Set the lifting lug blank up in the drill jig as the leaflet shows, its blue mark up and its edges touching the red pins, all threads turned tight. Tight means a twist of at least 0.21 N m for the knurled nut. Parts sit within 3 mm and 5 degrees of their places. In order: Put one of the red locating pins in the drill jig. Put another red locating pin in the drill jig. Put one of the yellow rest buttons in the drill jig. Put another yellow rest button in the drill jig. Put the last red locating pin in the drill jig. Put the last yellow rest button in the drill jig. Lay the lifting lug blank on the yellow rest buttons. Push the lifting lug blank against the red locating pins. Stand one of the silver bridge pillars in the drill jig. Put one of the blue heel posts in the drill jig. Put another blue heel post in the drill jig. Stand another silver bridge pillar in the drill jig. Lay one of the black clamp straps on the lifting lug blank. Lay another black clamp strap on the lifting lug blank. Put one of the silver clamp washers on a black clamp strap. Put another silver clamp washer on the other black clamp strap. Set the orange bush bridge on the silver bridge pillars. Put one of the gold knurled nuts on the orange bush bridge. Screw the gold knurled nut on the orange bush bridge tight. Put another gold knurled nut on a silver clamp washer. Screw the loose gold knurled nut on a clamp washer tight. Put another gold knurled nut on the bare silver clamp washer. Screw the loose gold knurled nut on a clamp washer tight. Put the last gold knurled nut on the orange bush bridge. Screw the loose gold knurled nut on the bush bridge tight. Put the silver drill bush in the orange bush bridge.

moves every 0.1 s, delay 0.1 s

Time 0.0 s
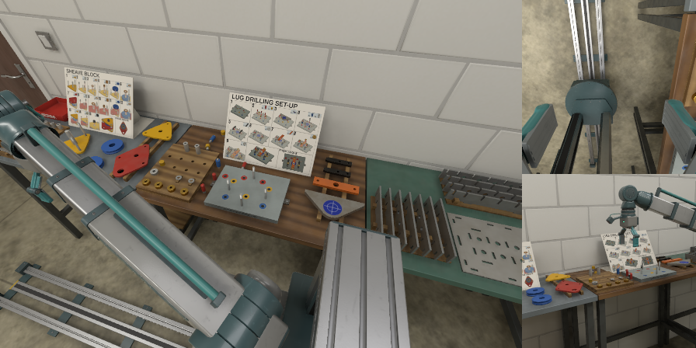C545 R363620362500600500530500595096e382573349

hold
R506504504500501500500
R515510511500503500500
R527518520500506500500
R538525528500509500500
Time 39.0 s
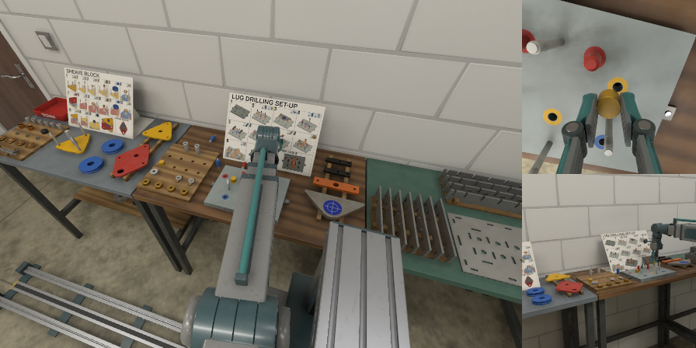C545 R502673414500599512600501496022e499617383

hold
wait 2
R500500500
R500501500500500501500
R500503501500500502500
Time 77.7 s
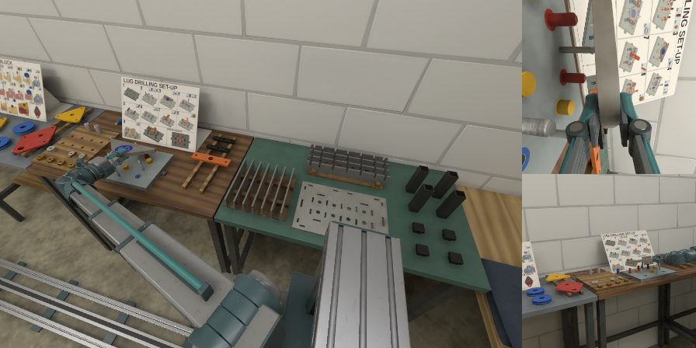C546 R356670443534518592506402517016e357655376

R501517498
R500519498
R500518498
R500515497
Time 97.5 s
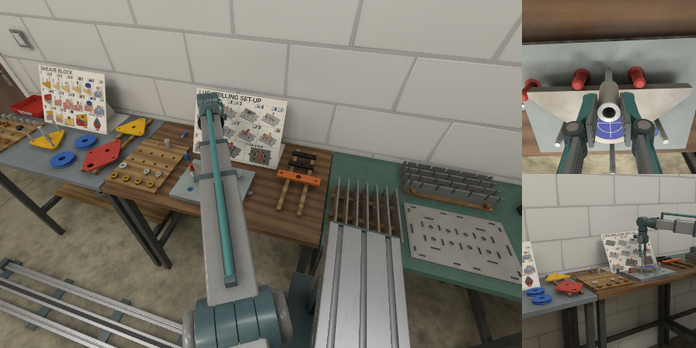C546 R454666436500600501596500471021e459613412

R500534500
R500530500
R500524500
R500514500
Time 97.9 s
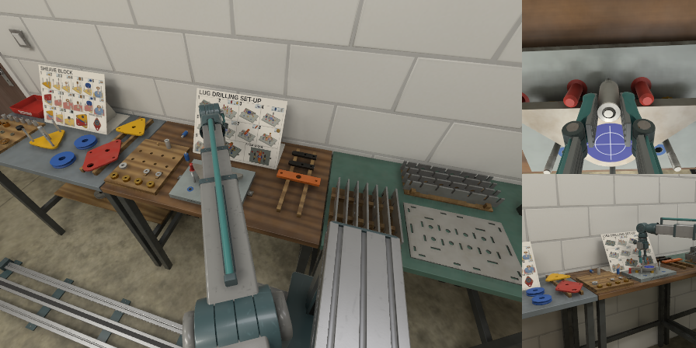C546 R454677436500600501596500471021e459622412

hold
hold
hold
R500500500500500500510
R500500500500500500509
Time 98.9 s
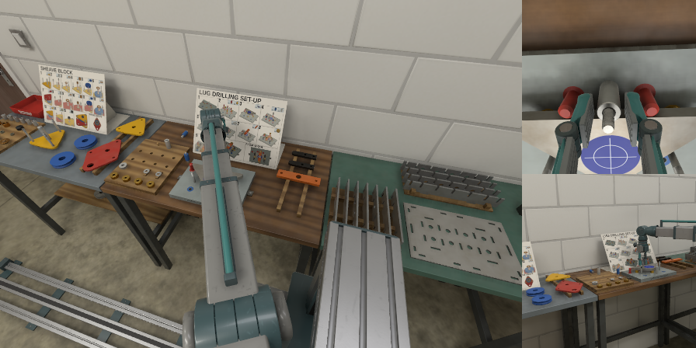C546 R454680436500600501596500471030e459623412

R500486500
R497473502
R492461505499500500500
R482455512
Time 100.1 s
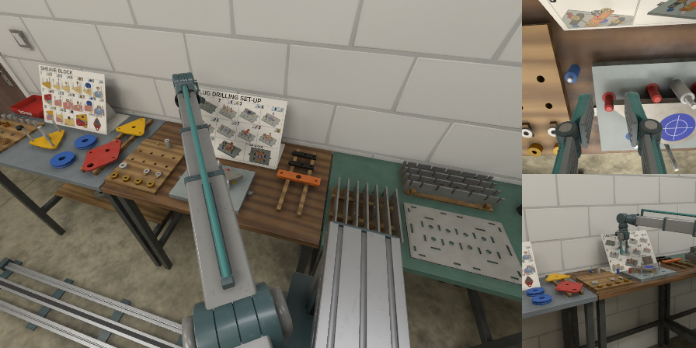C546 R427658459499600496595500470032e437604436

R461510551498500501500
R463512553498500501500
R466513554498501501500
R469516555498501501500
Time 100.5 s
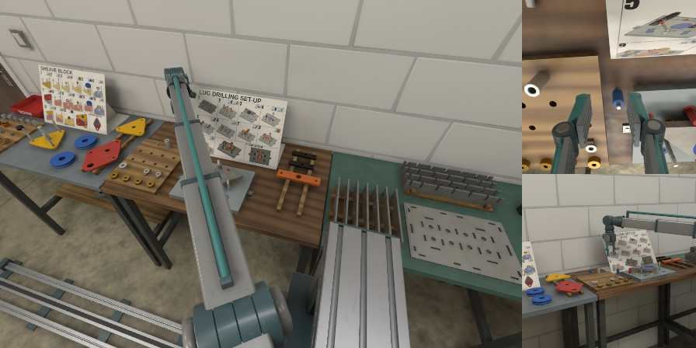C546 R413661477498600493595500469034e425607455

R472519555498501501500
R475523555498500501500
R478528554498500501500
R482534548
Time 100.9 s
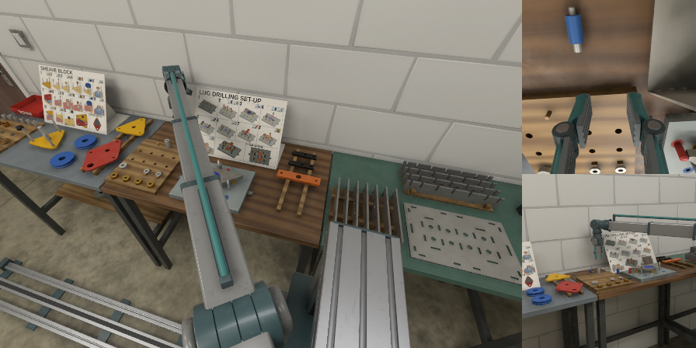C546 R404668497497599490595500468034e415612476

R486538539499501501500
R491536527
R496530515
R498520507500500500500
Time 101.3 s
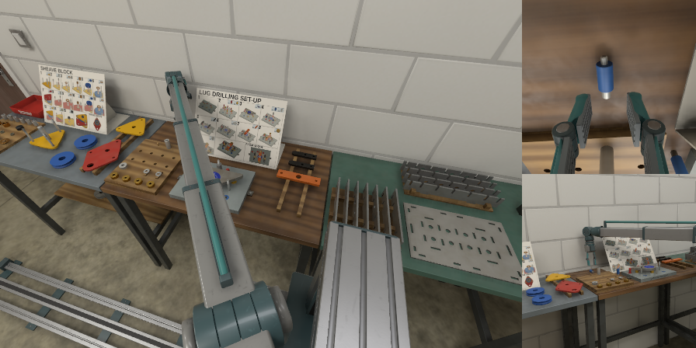C546 R399682510496599489595500468034e410625493

hold
hold
hold
hold
R501510500
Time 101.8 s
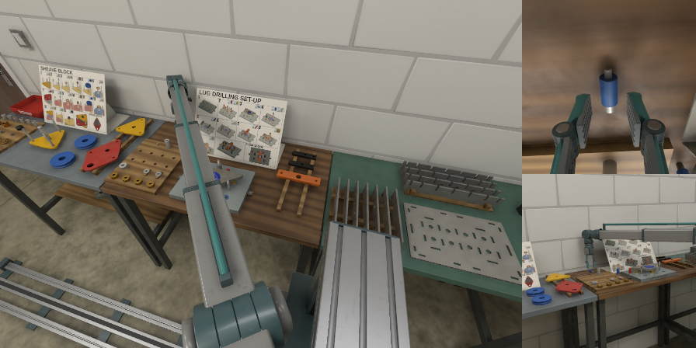C546 R399684511496599489595500468034e410628494

R501519500
R500523500
R500519500
R500511500
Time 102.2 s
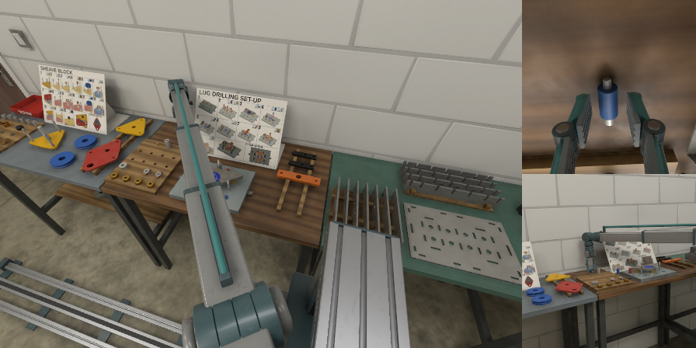C546 R399691510496599489595500468034e410634493

hold
hold
R500500500500500500475
hold
hold
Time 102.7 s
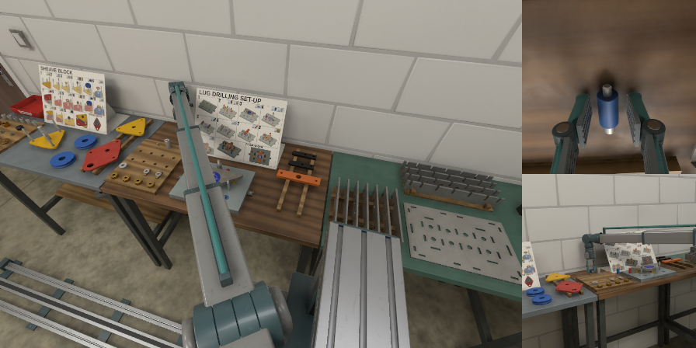C546 R399692511496599489595500468034e410635494

hold
hold
hold
hold
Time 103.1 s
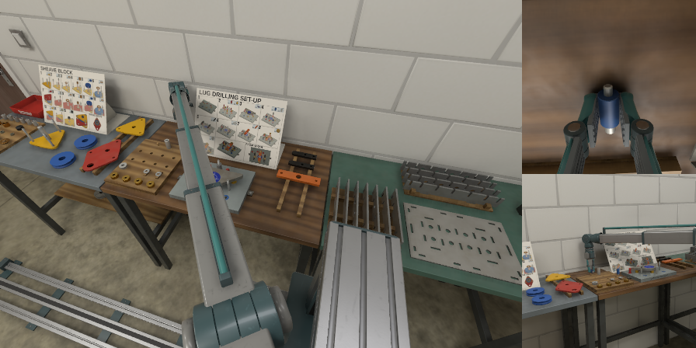C546 R399692511496599489595500468019e410635494

hold
R501490493502500499500
R502481485505500498500
R504474467510501495500
R506475452515501493500
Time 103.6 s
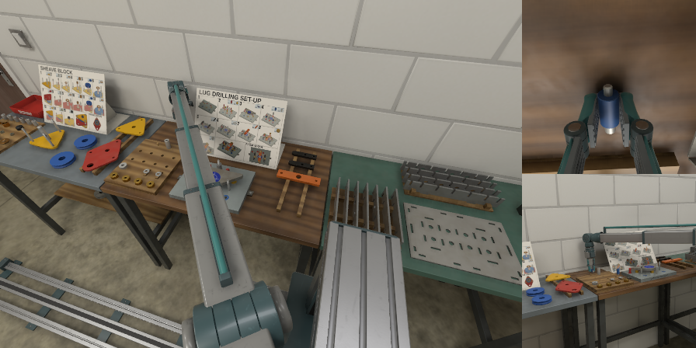C546 R399689509497600491595500468019e410632490

R508478442519501492500
R510480440521501491500
R510482442521501491500
R510484445521501491500
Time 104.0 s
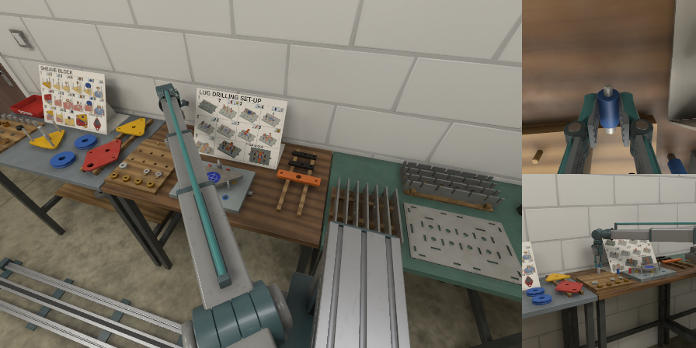C546 R402681491506599511594498466019e409625462

R510485447522501491500
R512485449522501491500
R512485451522501491500
R512485452522502491500
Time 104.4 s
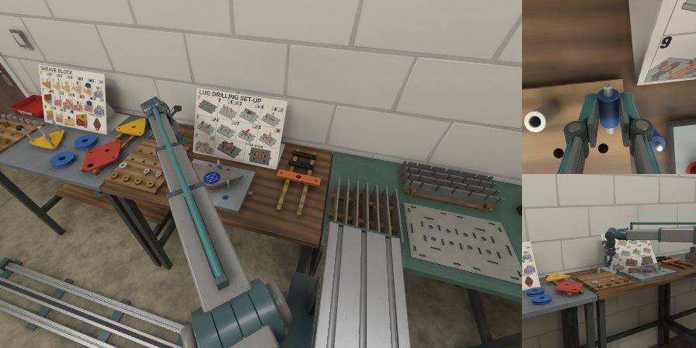C546 R406675470518590539593497464019e408625422

R512485452522502491500
R512486452522501491500
R514487452521501491500
R514488452521501492500
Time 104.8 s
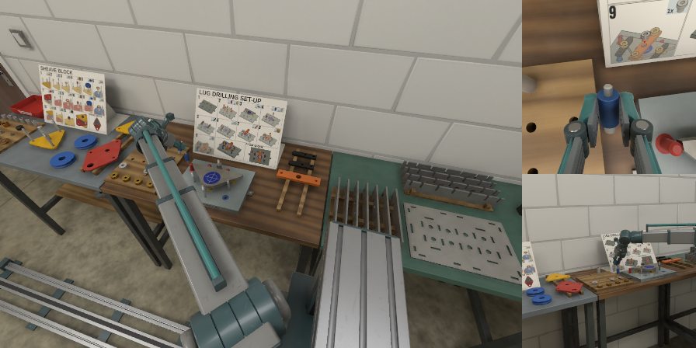C546 R410671455527577558592497462019e408627401

R515489450522501492500
R516491449522500492500
R518493447522500491500
R518497446522501491500
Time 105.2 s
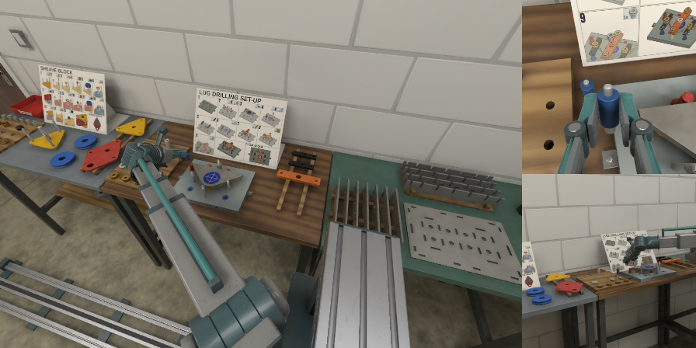C546 R415667438534556575592498460019e411634376

R519505444522501492500
R520514445522501492500
R518525453519500493500
R514534465516500494500
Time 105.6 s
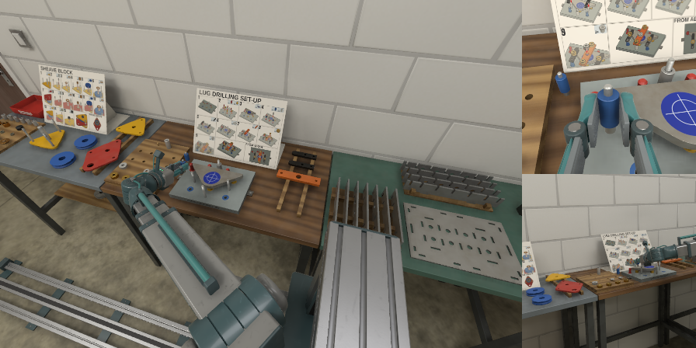C546 R421668419539531587591499459019e416646352

R508534479512500495500
R504528490508500497500
R501516496
hold
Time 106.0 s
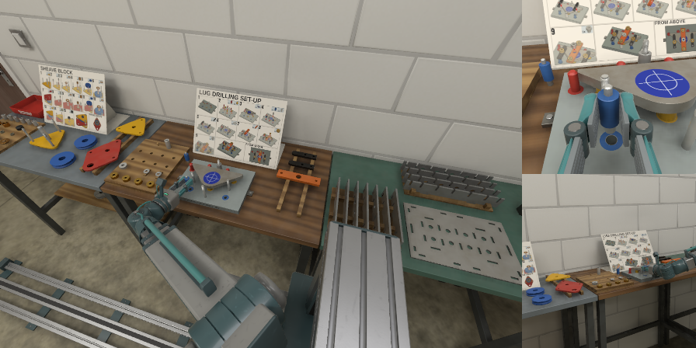C546 R425679409540513591591500459019e419663342

hold
hold
hold
R500500501
R500501501
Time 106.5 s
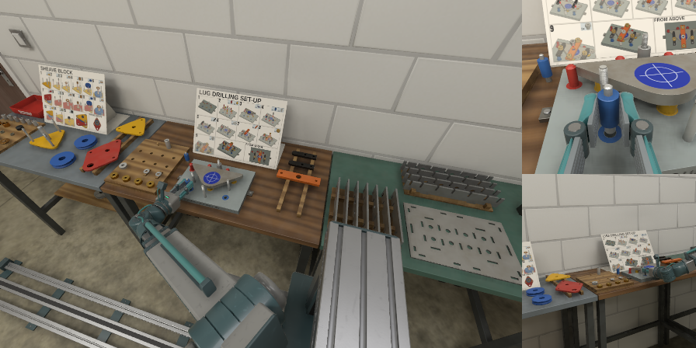C546 R425681409540512591591500459019e419665341

R500503501
R500505501
R500506500
R500507500
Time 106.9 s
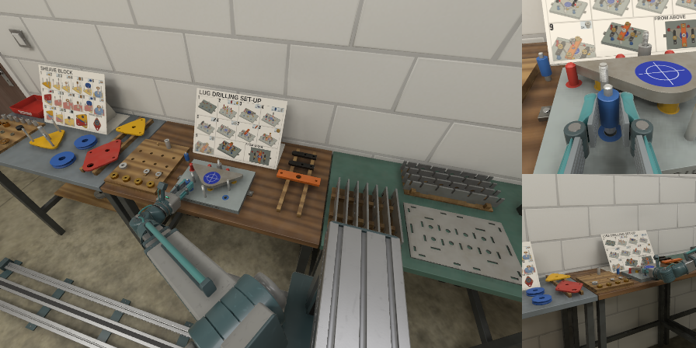C546 R425683409540512591591500459019e419666342

R500507500
R500508501
R500507500
R500506500
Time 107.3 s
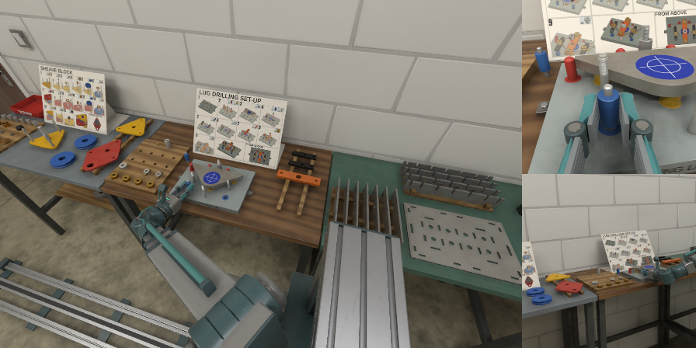C546 R425685409540512591591500459019e419668342

hold
hold
R500500500500500500510
R500500500500500500509
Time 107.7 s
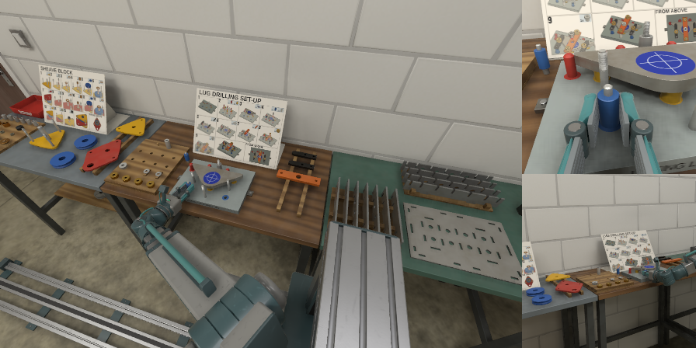C546 R425686409540512591591500459019e418669342

hold
hold
hold
R500494500499500500500
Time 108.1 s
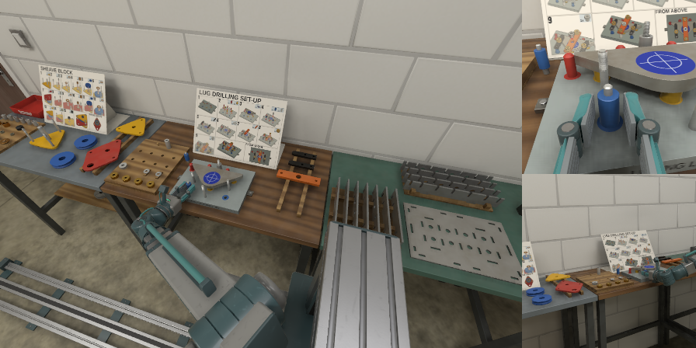C546 R425686409540512591591500459028e418669342

R500484500498500500500
R500473502493500502500
R499464504487500503500
R498461508482499505500
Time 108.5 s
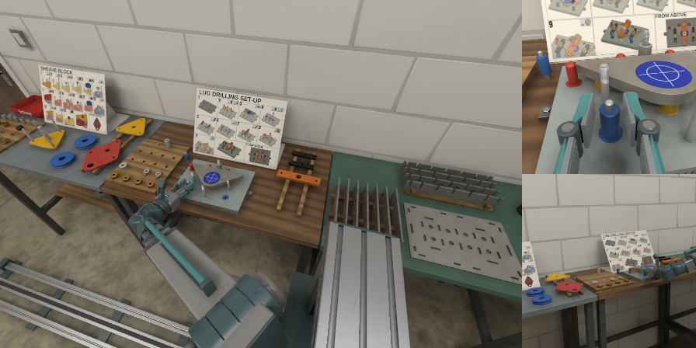C546 R425680410540517590591499459028e419664342

R497463512479498505500
R496470517478498506500
R495476522478498506500
R493483526478498506500
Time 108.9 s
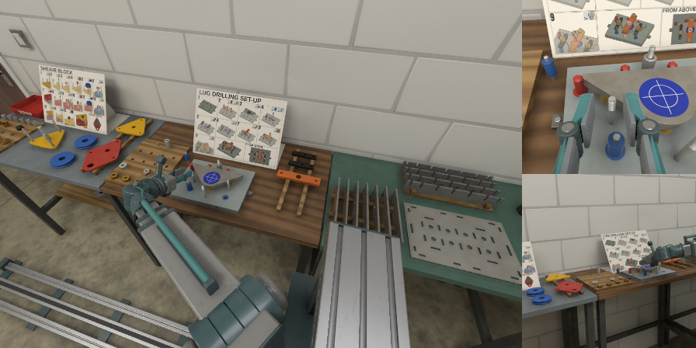C546 R424667415537545582592495462028e420639351

R493488528478497506506
R493494529478497506500
R493498529478497506500
R493502529478497506500
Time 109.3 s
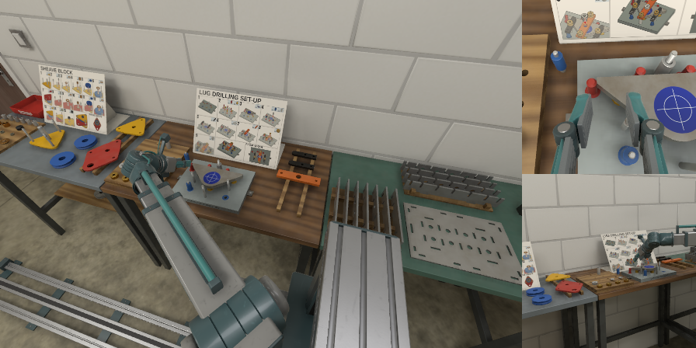C546 R422664424531565570594492466034e419628362

R493504530478497507500
R493506529478497507500
R493507529478497507500
R492508529478496507500
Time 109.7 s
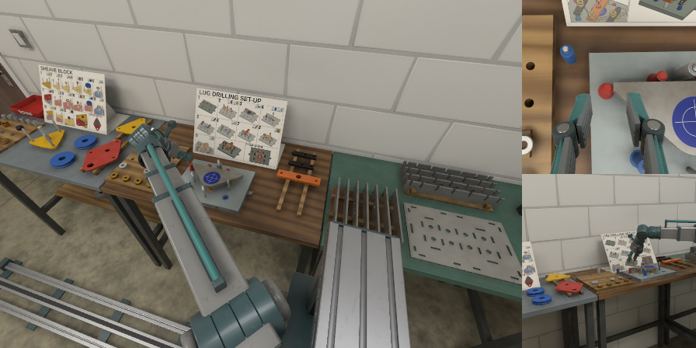C546 R419666435522585548596491472034e420619387

R493508530478496508500
R493509531479496508500
R492509532479496508500
R491511534479496508500
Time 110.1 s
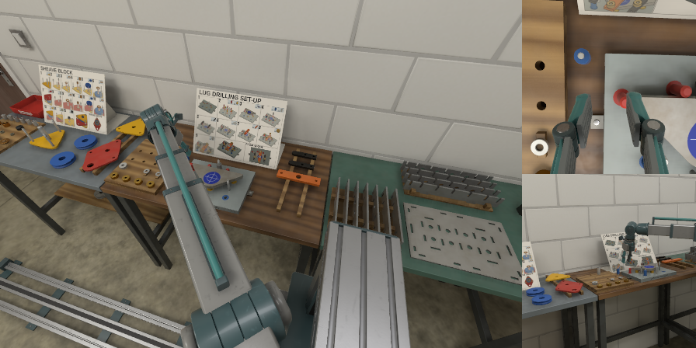C546 R417668444513595528597494478034e421616403

R491513536479497509500
R493515531482497508500
R495515523486498506500
R497512513492498504500
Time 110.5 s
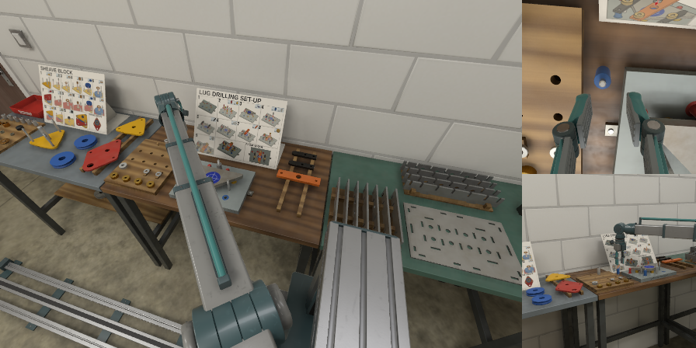C546 R414673456502600505598499483034e422617428

R498506506496499502500
hold
hold
hold
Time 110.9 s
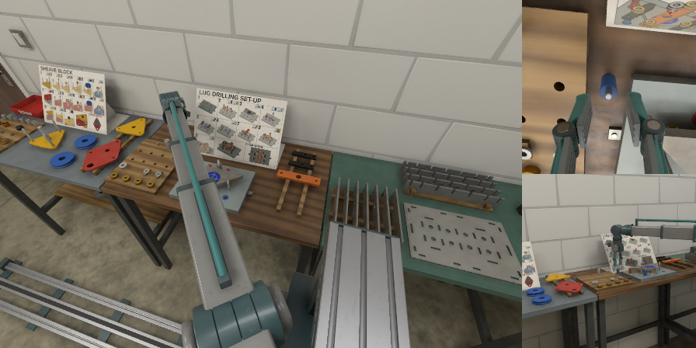C546 R413675458500600500599500484034e423619435

R500506500
R500511500
R499516500
R499518500
R500518499
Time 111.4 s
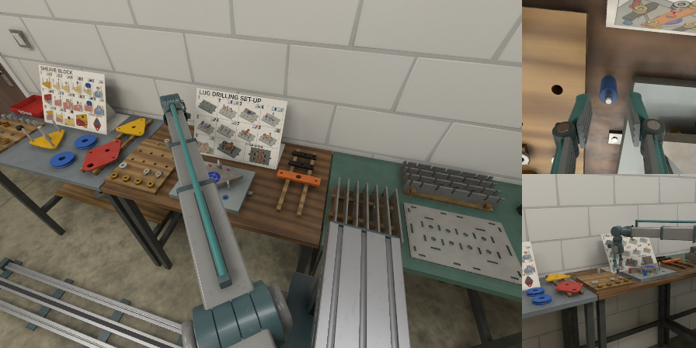C546 R413678458500600500599500484034e423622435

R500517500
R500512500
R500506500
hold
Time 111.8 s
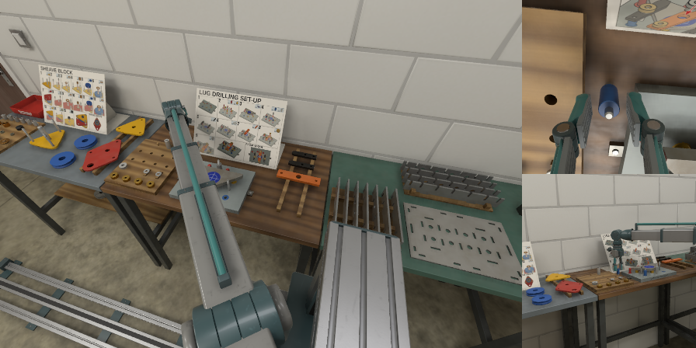C546 R413684458500600500599500484034e423627435

R500500500500500500476
R500500500
hold
hold
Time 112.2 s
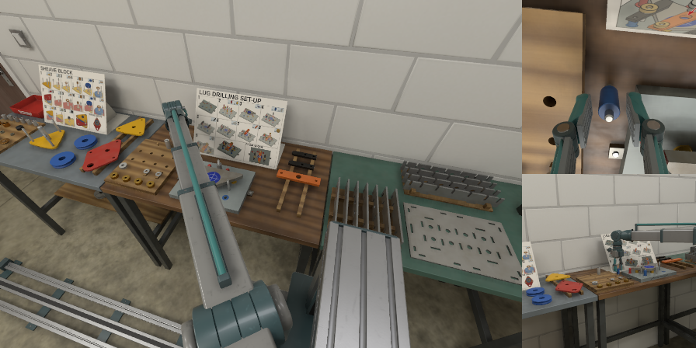C546 R413685458500600500599500484031e423628435

hold
hold
hold
hold
R501487498
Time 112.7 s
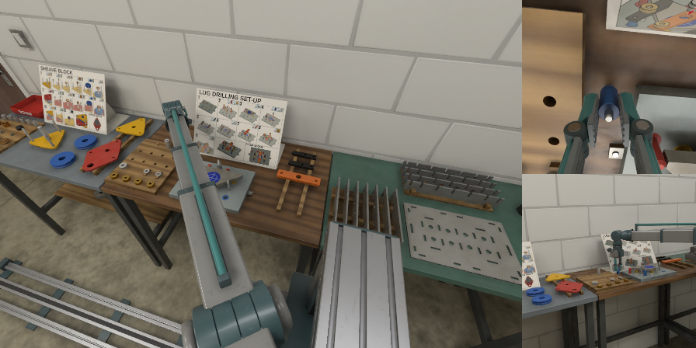C546 R413685458500600500599500484019e423628435

R504473495500499500500
R513460485500497500500
R524456473500496500500
R534461461500495500500
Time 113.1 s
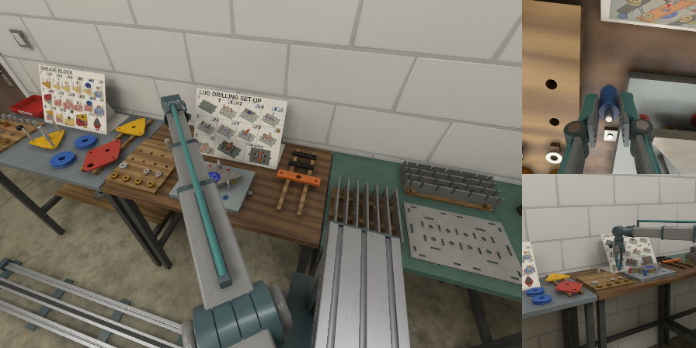C546 R416675455500600500599500486019e424621433

R540469454500495500500
R543479450500494500500
R545485448500493499500
R545490447500493499500
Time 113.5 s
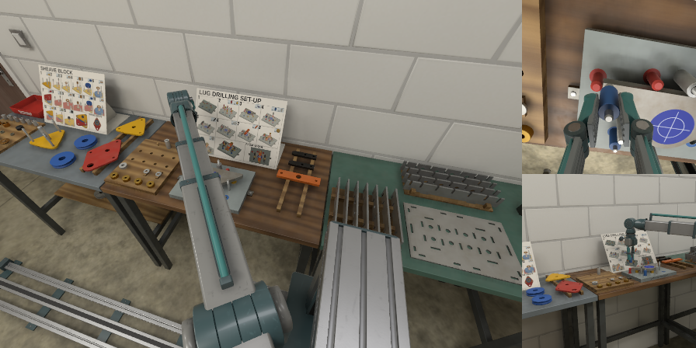C546 R431664437500600500600500494019e440610413

R546494447500493499500
R546497447499493500500
R546501447499494500500
R545508447499494500500
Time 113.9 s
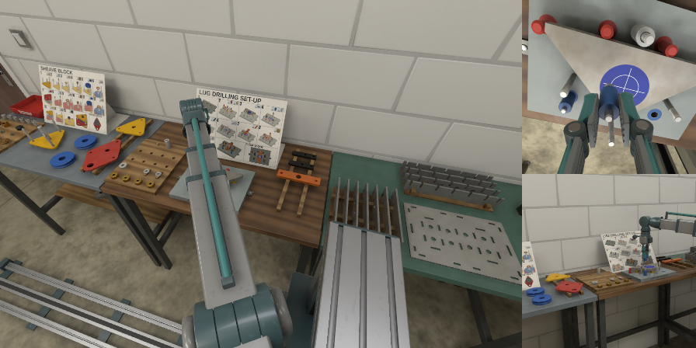C546 R447663419500600500600500502019e454610395

R543515449500494500500
R537525456500495499500
R530533466500496499500
R519533479500497499500
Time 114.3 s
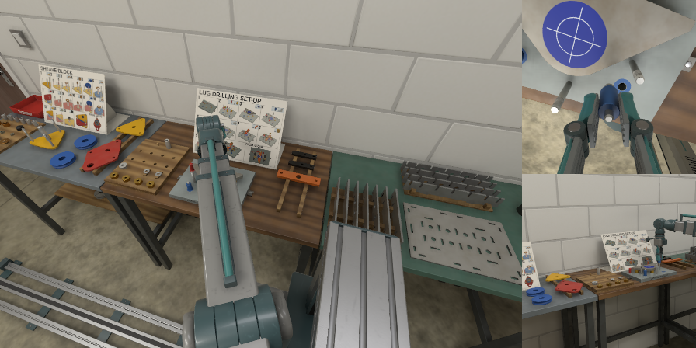C546 R461671403500600500600500508019e466616378

R510527489
R504515496500499500500
hold
R500501500
